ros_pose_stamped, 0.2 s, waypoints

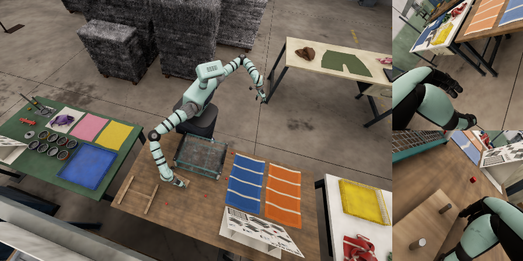R 228 -660 815, 0 -1 -100, 100 7 0, 58, tips 13 -9 103, 13 86 105, 5 37 62. L 473 292 1051, 0 0 -100, -96 28 0, 40, tips 13 -13 105, 18 -66 105, 4 -65 105. Base. Camera 462 -874 2125, -25 47 -85, 86 51 2
right_pose: {position: {x: 0.2283, y: -0.6603, z: 0.8149}, orientation: {x: 0.681, y: 0.732, z: -0.003, w: 0.001}}
right_gripper: {position: 0.0581}
right_thumb: {thumb_x: 0.0128, thumb_y: -0.0092, thumb_z: 0.1035}
right_index: {index_x: 0.0126, index_y: 0.0863, index_z: 0.1047}
right_middle: {middle_x: 0.0051, middle_y: 0.0367, middle_z: 0.0622}
left_pose: {position: {x: 0.4728, y: 0.2921, z: 1.0514}, orientation: {x: 0.601, y: -0.800, z: 0.000, w: 0.001}}
left_gripper: {position: 0.0401}
left_thumb: {thumb_x: 0.0127, thumb_y: -0.0130, thumb_z: 0.1047}
left_index: {index_x: 0.0177, index_y: -0.0658, index_z: 0.1054}
left_middle: {middle_x: 0.0039, middle_y: -0.0655, middle_z: 0.1051}
base: {forward: 0.0000, left: 0.0000, turn_left: 0.000}

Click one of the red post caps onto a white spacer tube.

right_pose: {position: {x: 0.2308, y: -0.6521, z: 0.8150}, orientation: {x: 0.668, y: 0.744, z: -0.003, w: 0.001}}
right_gripper: {position: 0.0580}
right_thumb: {thumb_x: 0.0125, thumb_y: -0.0095, thumb_z: 0.1041}
right_index: {index_x: 0.0127, index_y: 0.0874, index_z: 0.1046}
right_middle: {middle_x: 0.0050, middle_y: 0.0366, middle_z: 0.0622}
left_pose: {position: {x: 0.4732, y: 0.2922, z: 1.0510}, orientation: {x: 0.601, y: -0.800, z: 0.000, w: 0.001}}
left_gripper: {position: 0.0405}
left_thumb: {thumb_x: 0.0128, thumb_y: -0.0125, thumb_z: 0.1048}
left_index: {index_x: 0.0177, index_y: -0.0659, index_z: 0.1054}
left_middle: {middle_x: 0.0039, middle_y: -0.0654, middle_z: 0.1052}
